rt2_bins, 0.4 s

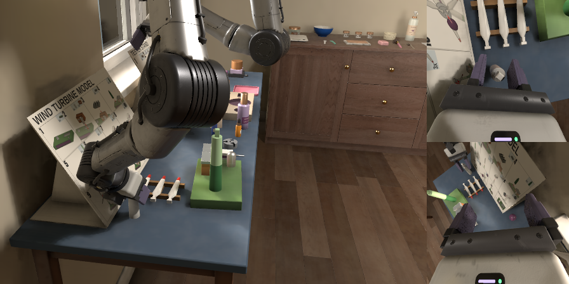R 281 -133 333, 13 75 -65, 99 -17 0, 94. L 133 208 61, -2 -64 -77, -100 3 0, 42. Base. Camera -332 881 581, 33 -84 -43, -92 -38 3

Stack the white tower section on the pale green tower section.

0 128 128 128 128 128 128 0 128 128 127 128 128 128 222 128 128 128
